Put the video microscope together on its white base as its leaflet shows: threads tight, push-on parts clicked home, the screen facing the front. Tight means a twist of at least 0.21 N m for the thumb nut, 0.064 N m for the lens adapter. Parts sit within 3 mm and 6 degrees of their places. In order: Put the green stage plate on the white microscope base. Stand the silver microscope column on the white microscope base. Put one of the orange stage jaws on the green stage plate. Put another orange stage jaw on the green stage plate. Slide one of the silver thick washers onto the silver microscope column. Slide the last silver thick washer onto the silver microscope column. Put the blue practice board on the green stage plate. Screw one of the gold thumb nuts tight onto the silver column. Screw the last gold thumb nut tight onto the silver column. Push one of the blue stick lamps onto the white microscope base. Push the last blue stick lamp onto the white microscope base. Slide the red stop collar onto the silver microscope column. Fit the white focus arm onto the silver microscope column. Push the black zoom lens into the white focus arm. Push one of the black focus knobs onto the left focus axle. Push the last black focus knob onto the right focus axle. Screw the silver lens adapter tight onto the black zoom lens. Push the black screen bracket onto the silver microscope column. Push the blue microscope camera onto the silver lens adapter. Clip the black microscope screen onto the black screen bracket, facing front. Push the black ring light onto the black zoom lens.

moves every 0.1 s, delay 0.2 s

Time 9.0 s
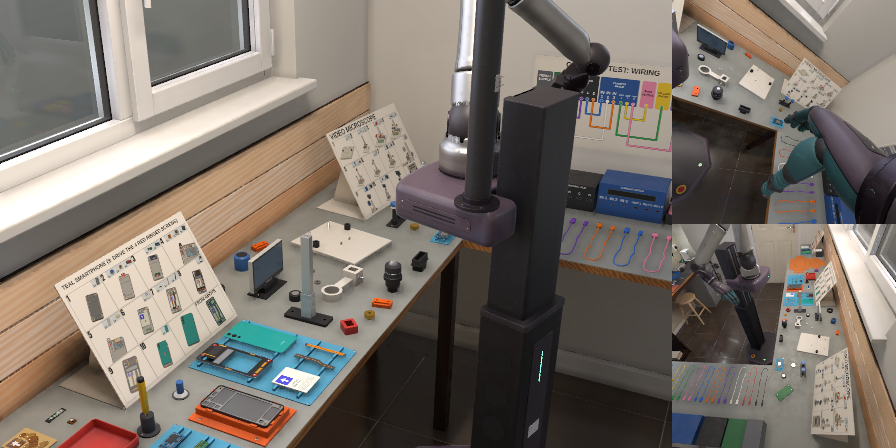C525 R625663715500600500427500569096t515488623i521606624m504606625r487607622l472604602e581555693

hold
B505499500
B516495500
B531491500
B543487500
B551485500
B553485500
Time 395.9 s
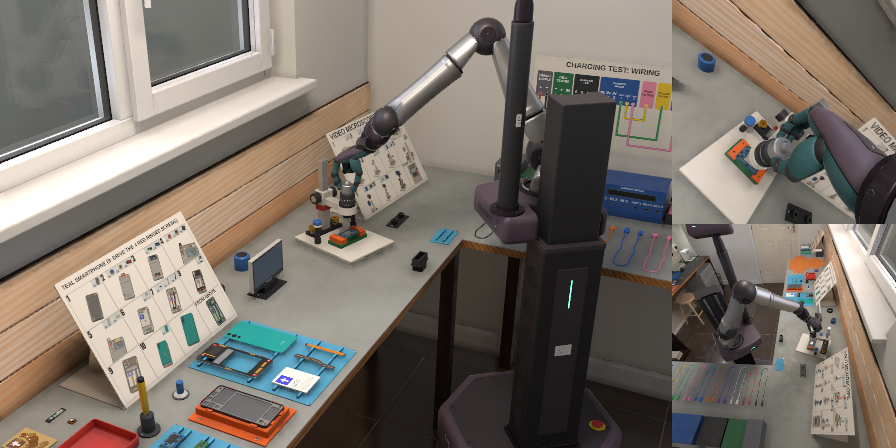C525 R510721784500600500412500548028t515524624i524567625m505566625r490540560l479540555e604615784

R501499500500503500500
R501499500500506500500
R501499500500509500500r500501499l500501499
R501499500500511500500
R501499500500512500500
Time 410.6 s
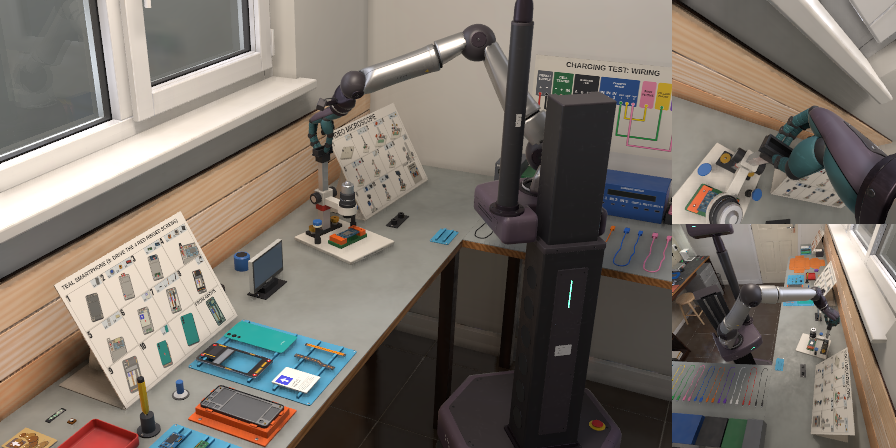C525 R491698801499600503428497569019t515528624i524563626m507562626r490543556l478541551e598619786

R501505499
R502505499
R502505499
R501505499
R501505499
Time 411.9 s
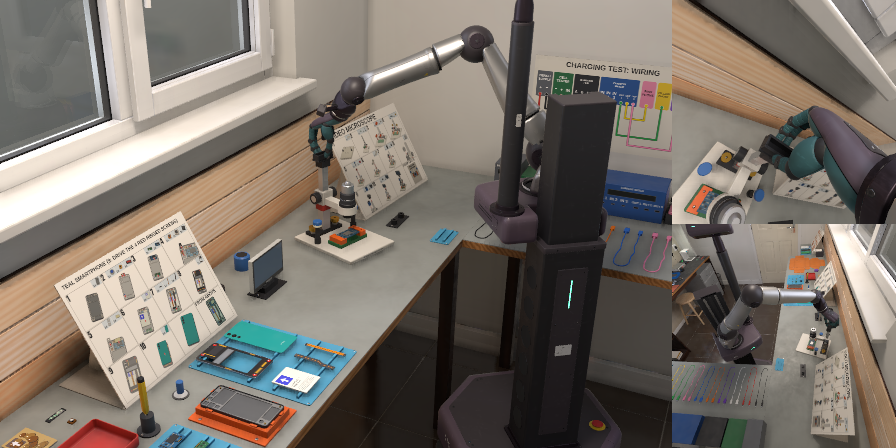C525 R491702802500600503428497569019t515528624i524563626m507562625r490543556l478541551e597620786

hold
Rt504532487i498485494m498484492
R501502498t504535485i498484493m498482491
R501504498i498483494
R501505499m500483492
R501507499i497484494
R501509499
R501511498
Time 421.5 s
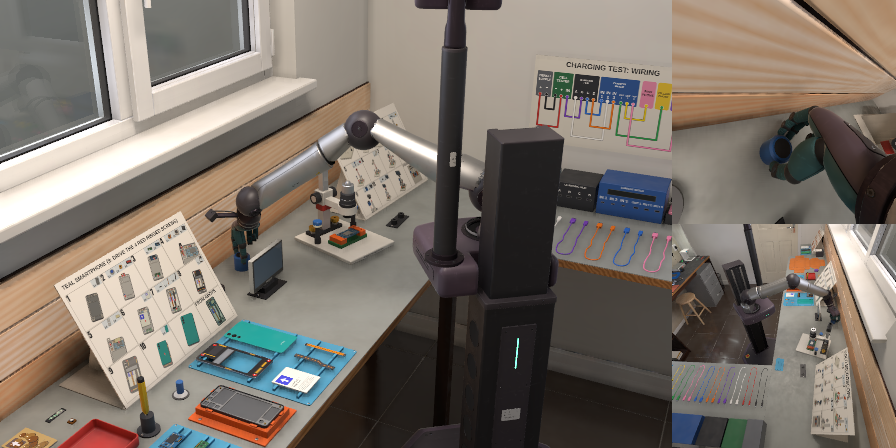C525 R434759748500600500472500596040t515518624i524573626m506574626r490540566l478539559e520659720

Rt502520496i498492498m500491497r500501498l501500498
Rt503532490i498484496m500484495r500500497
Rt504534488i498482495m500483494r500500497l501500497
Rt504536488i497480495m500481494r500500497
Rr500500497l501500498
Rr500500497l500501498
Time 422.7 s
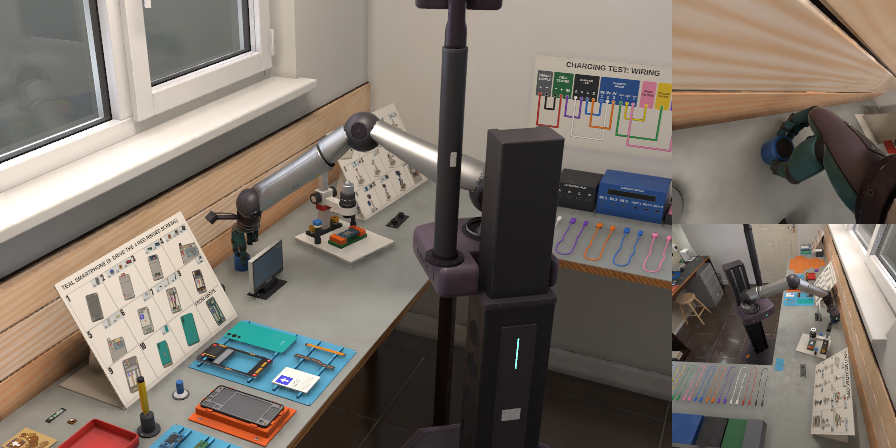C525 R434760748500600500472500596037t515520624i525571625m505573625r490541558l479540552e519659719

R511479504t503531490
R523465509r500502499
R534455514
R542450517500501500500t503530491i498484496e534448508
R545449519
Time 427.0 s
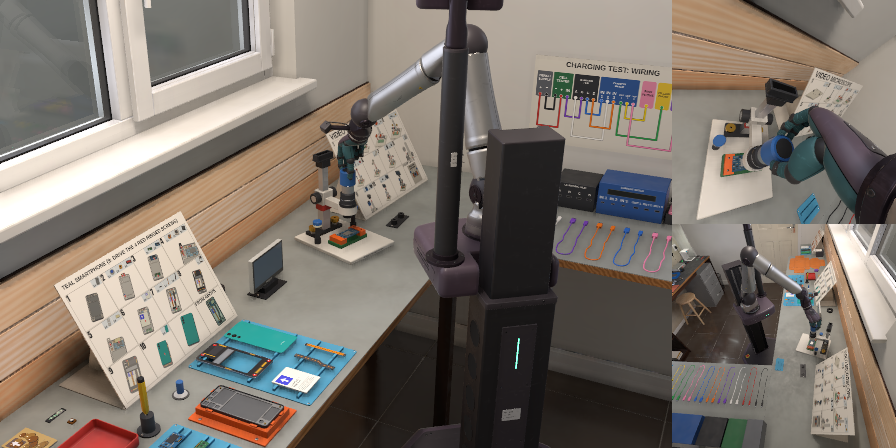C525 R510710784499600501474499596037t515519624i524571626m506572625r490543556l478542551e580607718

R501507499t503537488m500483494
R501509499
R501511500
R501513500
R502514500
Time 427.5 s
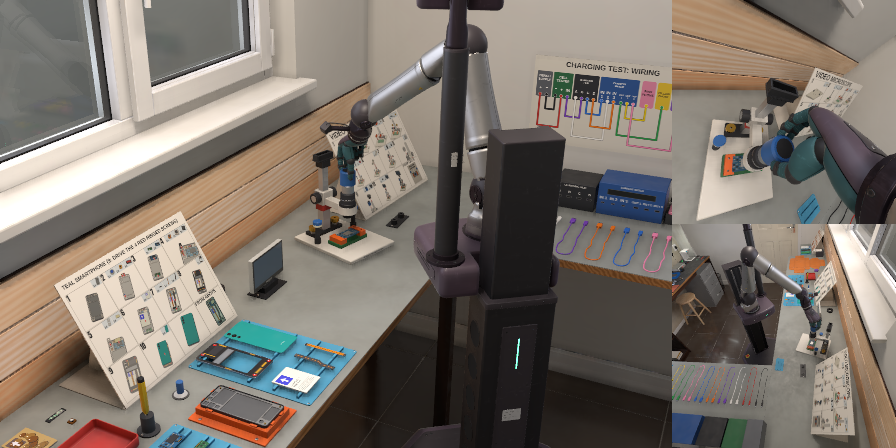C525 R510711784499600501474499596037t514519624i524571625m505572625r490543556l478542551e579607719

R501515500499500500500
R501515500
R500500501500500500500
hold
hold
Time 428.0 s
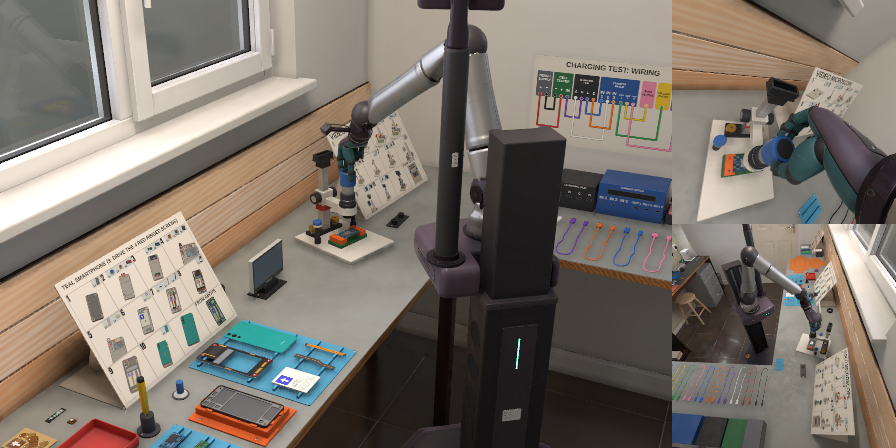C525 R510712784498600501474498596037t514519624i524570625m505571624r490543556l478542551e579607719

hold
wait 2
R501502500499500500500t504531491i498486496m500486495
Rt501512498i499495499m500494499
R501501500t500499500i500501500m500501500
Rt500497500i500503500m500503500
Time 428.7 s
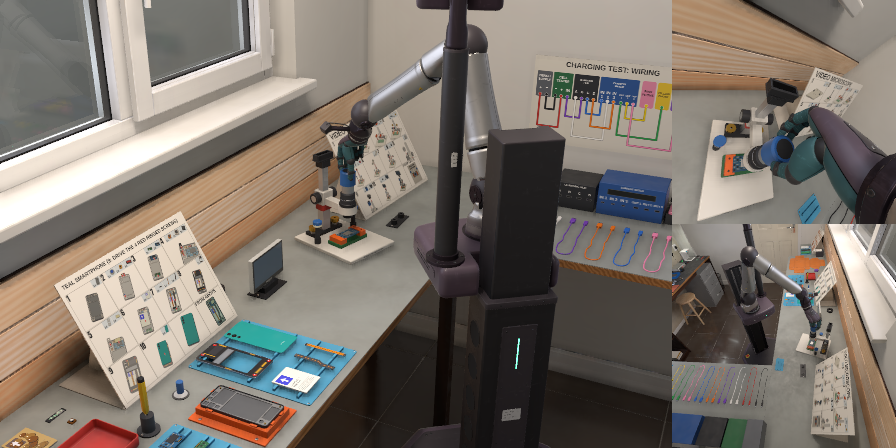C525 R509711784499600501474499597038t514518624i524570625m505572625r490543556l478542551e580607719

R502500499t500496500i500505500m500505500
R502498499t501492500i500512500m501511500r500498503l500499503
R502492499t501494500i500509500m501508500r500498507
R499486498500499500500t501498500m501504500r500500505l501497504
R489487489500495500500t501501500r500500502l501499504
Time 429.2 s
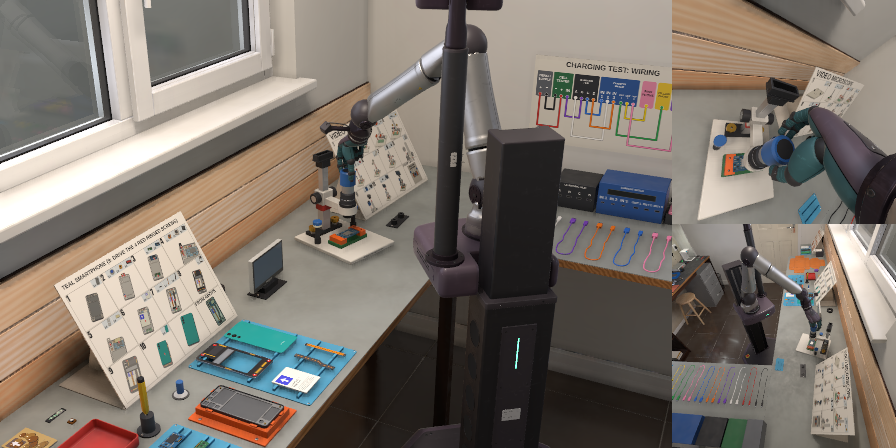C525 R510711784499600500474499597057t514510624i524581625m506582625r490541559l478541554e580607718

R476492478500490500500r500500502l501499504
R463502467500485499500
R454511459500482499500t500501500r500500502l500500502
R451517455500480500500r500500502
R451519452500480500500
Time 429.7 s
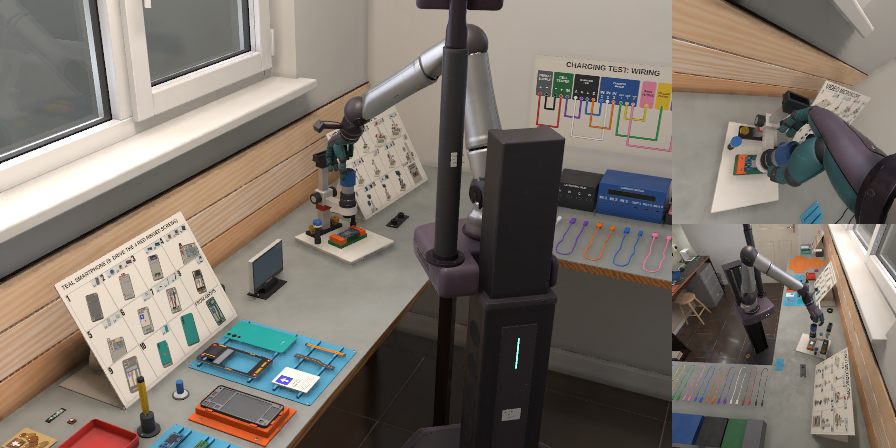C525 R499709775500600500460500592056t515511624i524582625m506582625r490541564l479539559e578607719

R453519450500480500500r500499501e473510505
R455519448499481500500r500499501e471510503
R458520445499481500500e471511501
R460520443500482500500e471512501
R462520442500482500500e470513500
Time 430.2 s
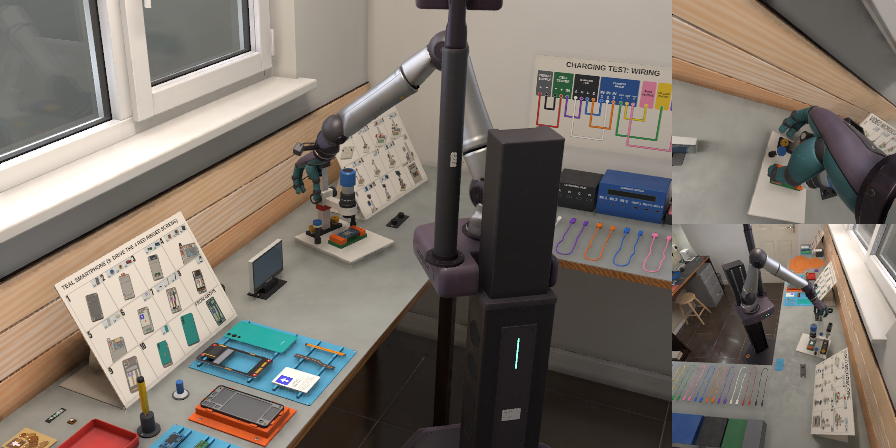C525 R478718754501600500435501576056t515511624i524582625m506582625r490540566l479539559e567611721

R463520442500483500500
R464520442500483501500
R465520442500483501500
R468518448500484500500
R473515456500487500500
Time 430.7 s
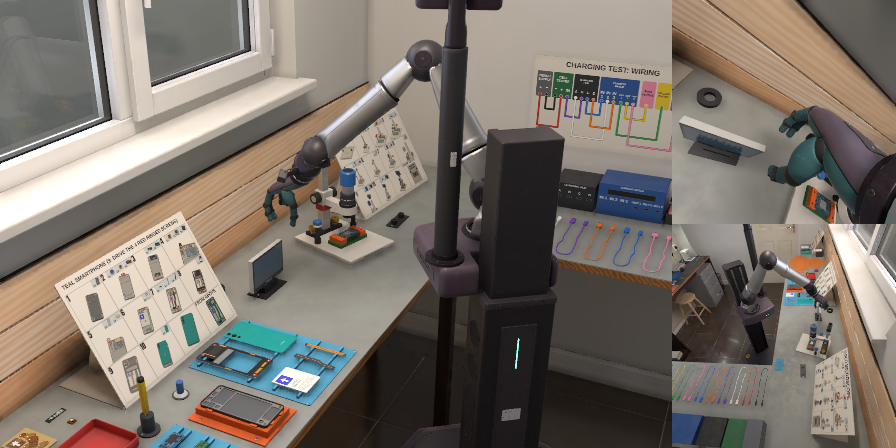C525 R462727729501600500418501557056t515511624i524582625m506582625r490540566l479539559e554617720

R483514471500491500500
R492513484
R498509494
hold
hold
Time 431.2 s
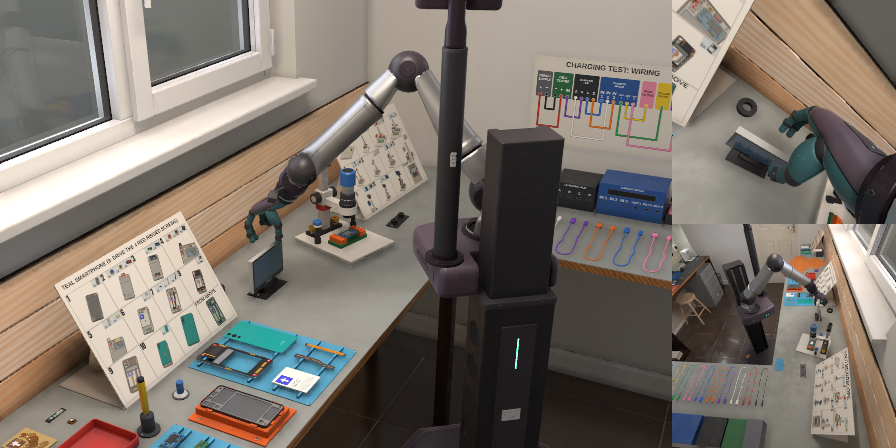C525 R455733717501600500411501546056t515511624i524582625m506582625r490540566l479539559e546623720

R501500499
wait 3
R501505500t500505500i500495500m500495500
R502513499
R502523499t500505500i500495500m500495500
R502530499t500504500i500495500m500495500e482513496
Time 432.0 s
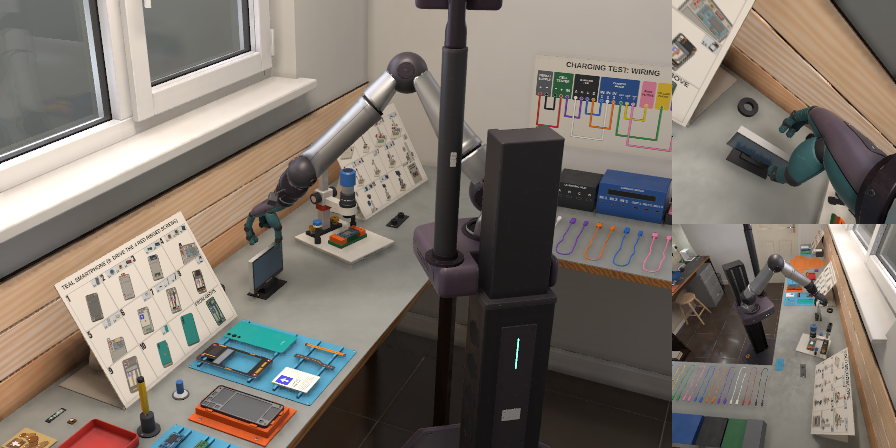C525 R455734717501600500411501546051t515514624i524579625m506579625r490540566l479539559e545623720

R501527500t500504500i500495500m500496500e484512496
R501520499t500504500i500495500m500496500
R501510499t500504500i500495500m500496500
Rt500504500i500495500m500496500
Rt500504500i500495500m500496500
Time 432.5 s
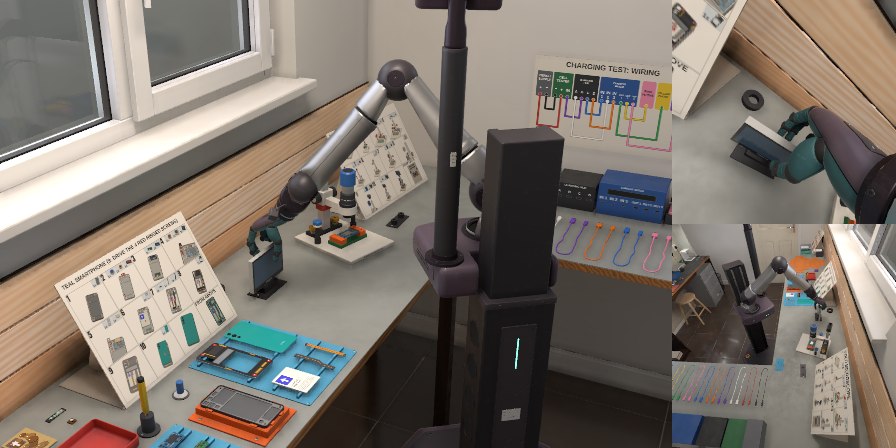C525 R455745717501600500411501546037t515520624i524572625m506572625r490540566l479539559e539628718

Rt500504500i500495500m500496500
Rt500505500i500495500m500496500
Rt500505500i500495500m500496500
Rt500505500i500495500m500496500
Rt500505500i500495500m500496500
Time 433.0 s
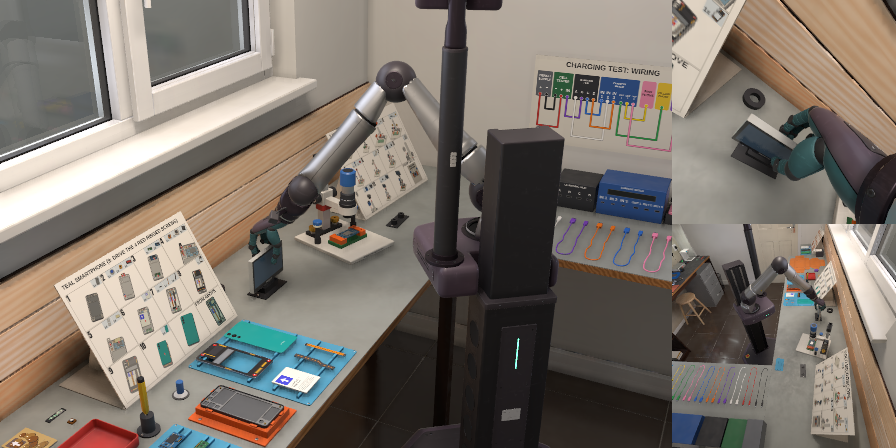C525 R455745717501600500411501546023t515526624i524563625m506566625r490540566l479539559e539628718

Rt500505500i500495500m500496500
Rt500505500i500495500m500496500
Rt499500500i499500500m500495500
Rm500495500
Rt500503499i499498499m500501500
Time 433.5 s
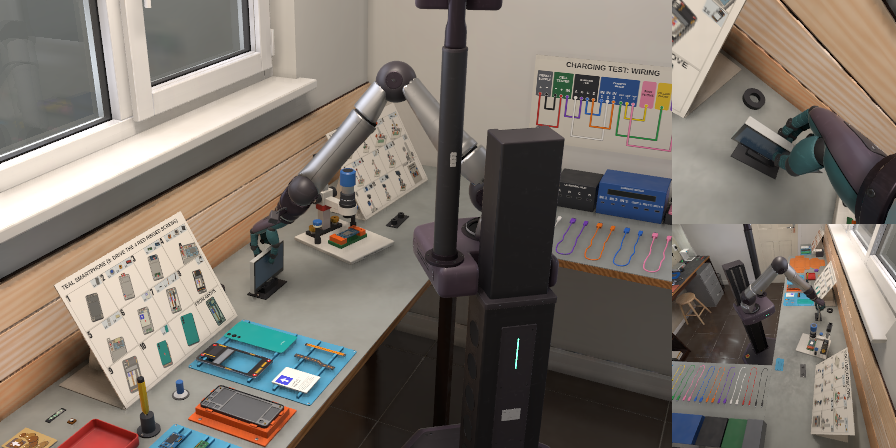C525 R455745717501600500411501546012t515532625i525558626m506560625r490540566l479539559e539628718

Rt501511498i499494499m500499499r500500499
Rt501517495i499491497m500496497r500500497l500500498
Rt502519493i498489496m500492496l501500497
Rt502518494r500500497
Ri498489496r500500497l501501497
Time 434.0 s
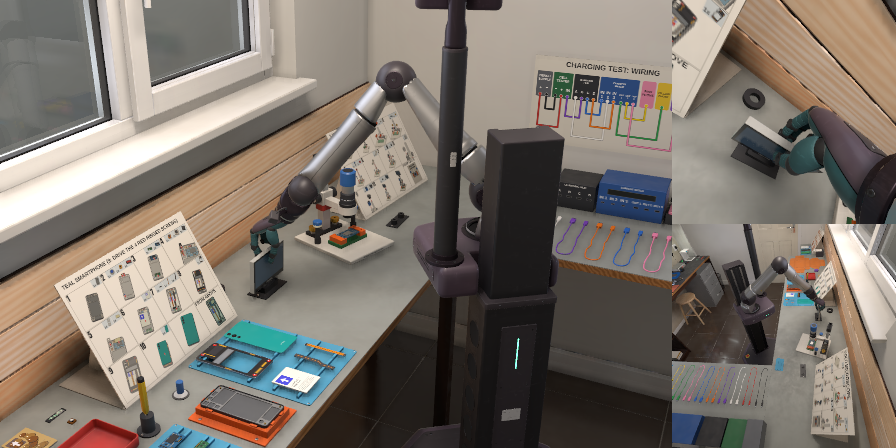C525 R455745717501600500411501546009t515534625i524558626m506559625r490540564l479539558e539628718

hold
Rr500500497l500500498
Rl500500498
Rr499501497l500500498
R501498499
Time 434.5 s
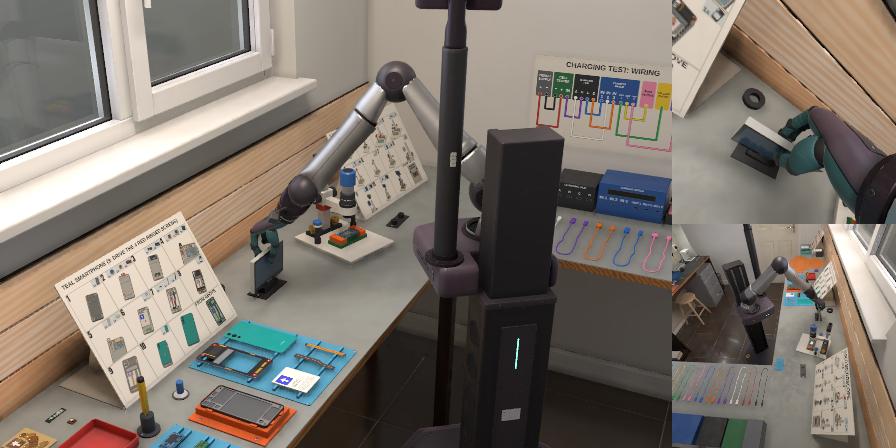C525 R455745717501600500411501546009t515534624i524558626m507558625r491540559l479540554e539628718

R501492499l500501498
R501482500
R502464501499501500500r500501499l500501499
R505449503
R512439508498503500500
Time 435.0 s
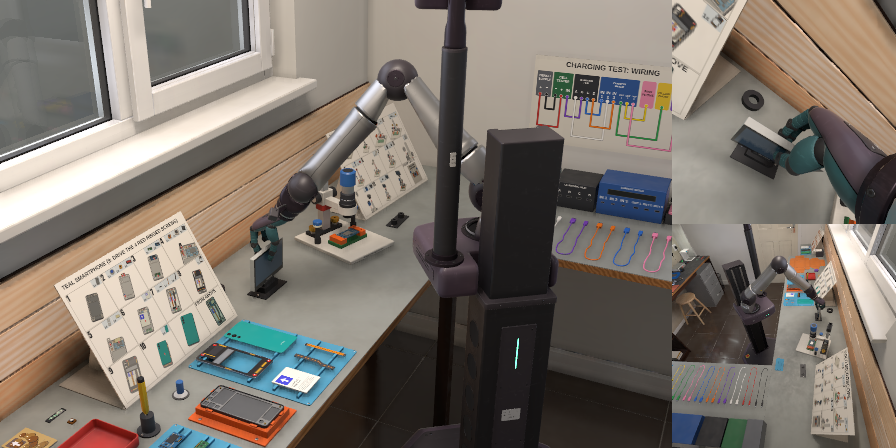C525 R455741718501600500412501547009t515534624i524557626m507558625r490541557l478541551e542625719

R519436515498504500500r500502499
R523436519497505499500
R524437522496505499500
R524439526496506499500
R524441531497506499500e543483499
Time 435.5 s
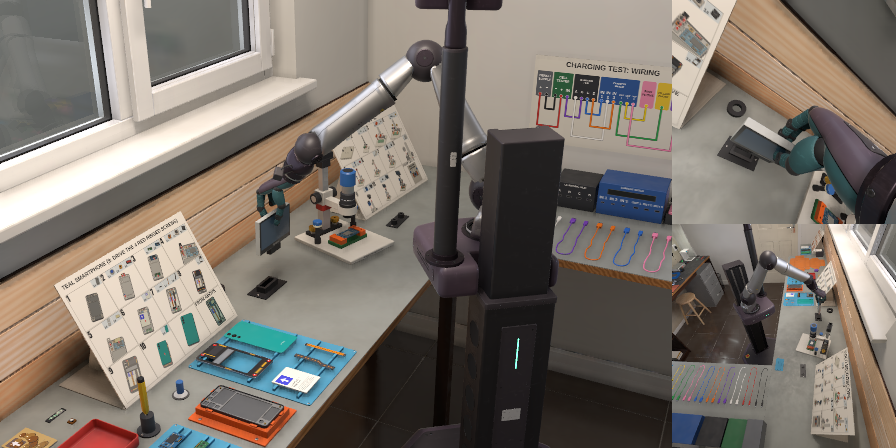C525 R462715724501600496414503552009t515534624i524557626m507558625r490543556l478541551e561614721

R523447539499506499500
R521453547500506500500
R520460554501506500500
R518465559501506500500
R517469560502505500500
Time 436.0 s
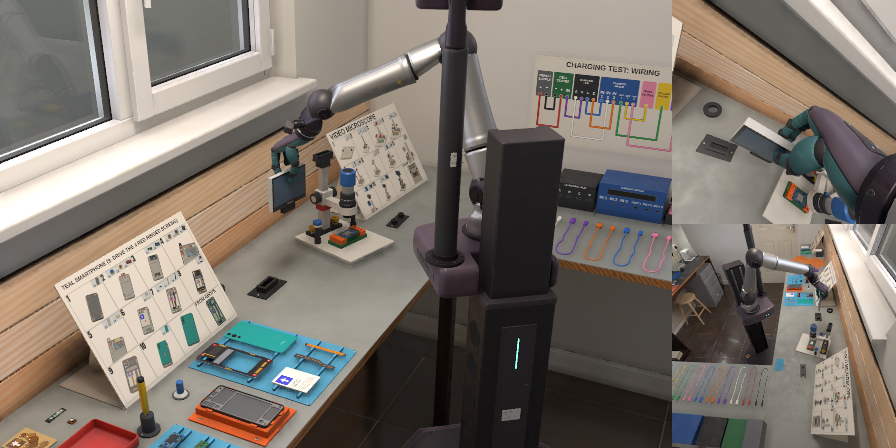C525 R470693741501600495419504559009t515534624i524557626m507558625r490543556l478541551e577609722

R517470561502505499500e512503512
R517471561502505499500
R518471562502506500500t503517494i498489496
R520474562502506500500e511511522
R523478562502506500500e511513524
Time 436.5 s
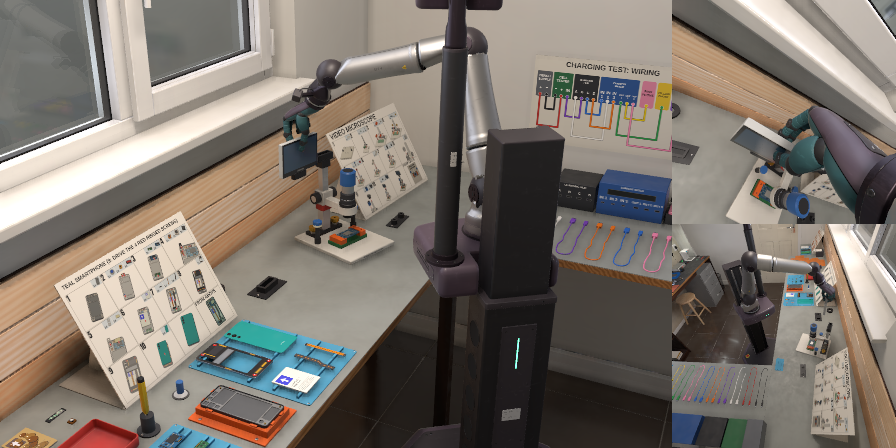C525 R477681767502600497424503565009t515534624i524557626m507558625r490543556l478541551e582610727

R527485562502505500500e512514525
R529491560502505500500e514516527
R528497554501504500500
R526502545501504500500
R518506530
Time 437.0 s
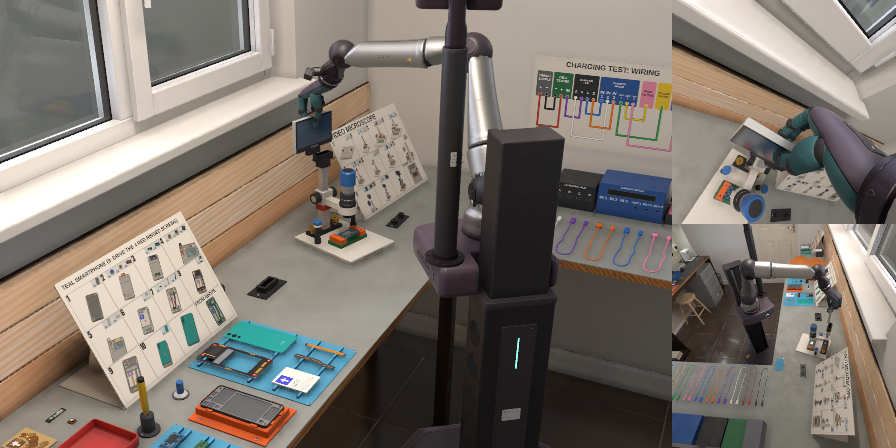C525 R487675794502600499430502571009t516534624i524557626m507558625r490543556l478541551e588616738

R511508516
R505506506
R503503501
hold
hold
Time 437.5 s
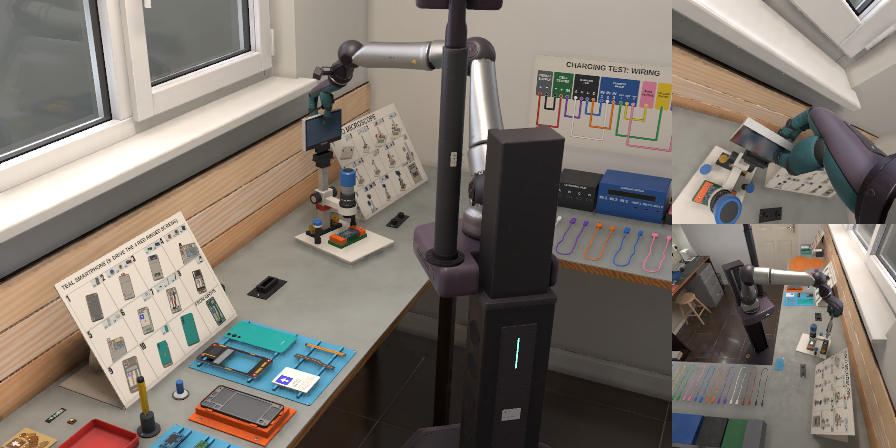C525 R492678802502600499431502572009t516534624i524557626m507558625r490543556l478541551e590619742

Rt504518494i497488496m499493497
hold
hold
R501498499500500499500
R501498499498501499500
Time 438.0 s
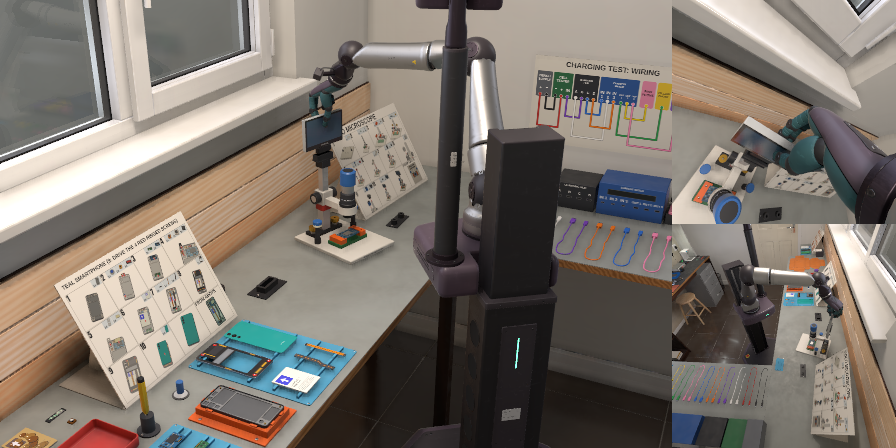C525 R492679802502600499431502572009t516534625i524557626m507558625r490543556l478541551e590619742

R501500499498502499500
R501502499
R501503499
R501504499
R501504499
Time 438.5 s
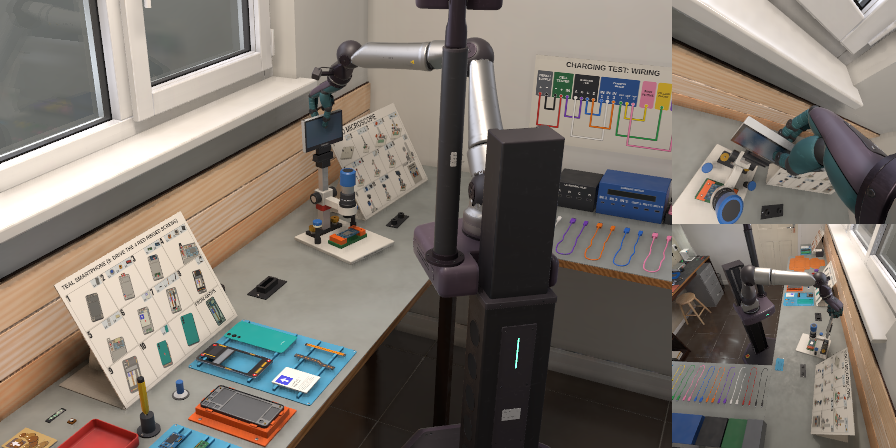C525 R492679802503600497432504574009t516534625i524557626m507558625r490543556l478541551e589619742

R501505499
R501498499
R502498500
hold
hold
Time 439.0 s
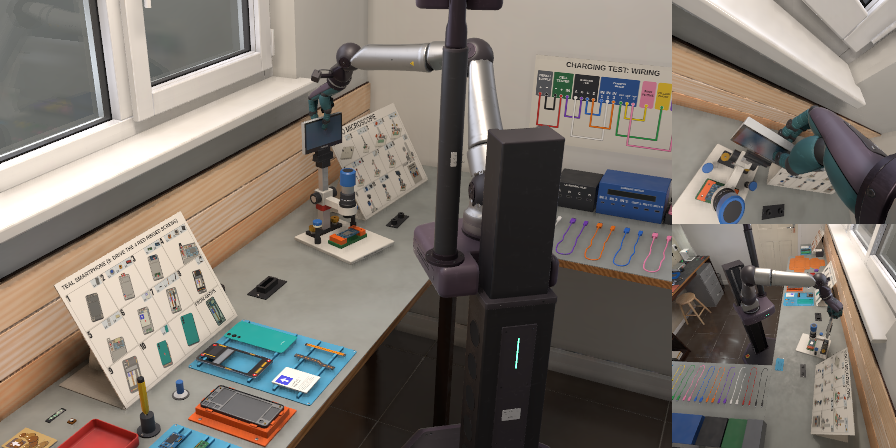C525 R491680802503600497432504574009t516534625i524557626m507558625r490543556l478541551e589620743

R502497498
hold
hold
R502495499
R502493499
R501492499
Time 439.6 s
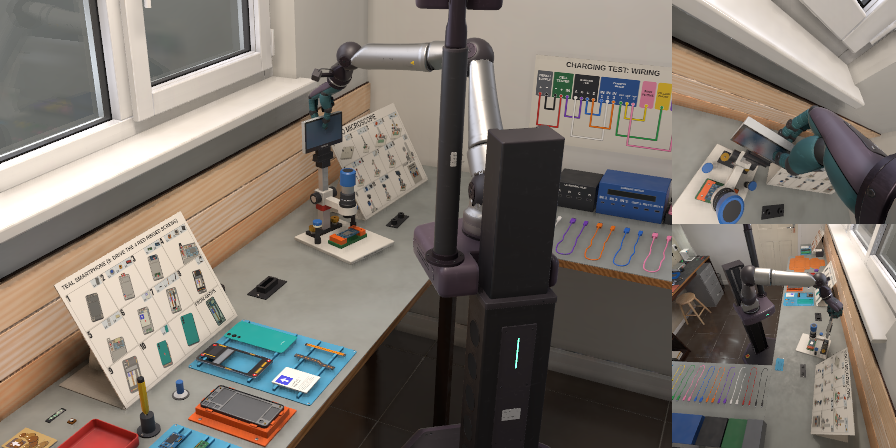C525 R492680802503600497432504574009t516534625i524557626m507558625r490543556l478541551e589619742

hold
hold
hold
hold
hold
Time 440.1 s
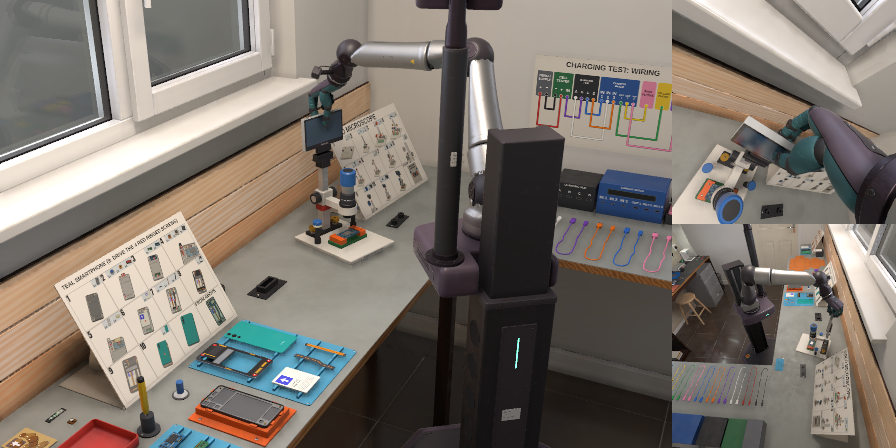C525 R491678802503600497432504574009t516534625i524557626m507558625r490543556l478541551e589619742

R502499499500499501500
R502499499500498502500
R502500499499497502500t503517494i497487494
R501500500499497502500
R501502499
R501503499i498488495m499494498
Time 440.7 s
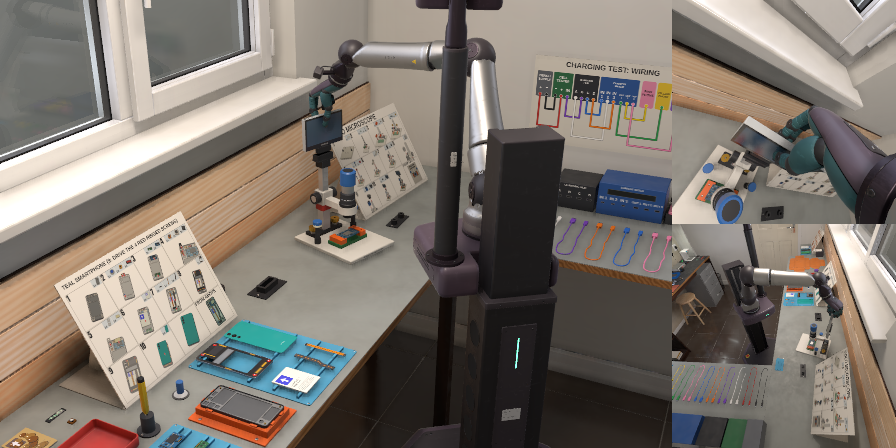C525 R492679802501600497430503572009t516533625i523557626m507558625r490543556l478541551e590620743

R501504499
R501504499
R502505499
R502506499
R501498499
